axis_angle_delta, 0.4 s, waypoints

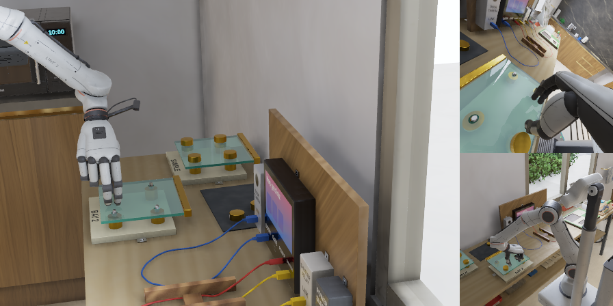R 516 99 79, -1 0 -100, 4 -100 0, 57, tips 21 28 176, 34 106 178, 9 106 178, -14 57 93, -31 55 85. Base. Camera 554 -1736 829, 14 93 -34, 99 -16 -3

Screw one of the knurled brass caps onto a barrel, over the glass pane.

position: -2.3 4.7 0.0; thumb: 0.0 0.0 0.0; index: 0.0 0.0 0.0; ring: 0.0 0.0 0.0; little: 0.0 0.0 0.0
base: 0.0 0.0 0.0
